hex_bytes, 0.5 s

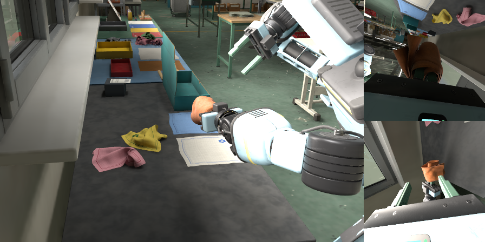R 181 280 1115, -70 64 -32, 58 77 26, 70. L 88 417 1028, -29 21 93, -95 7 -31, 5. Base. Camera 710, 1 40 92, 100 -2 0

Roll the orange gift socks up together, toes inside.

8008008008008008005C784681280F8027FB363F03800800800
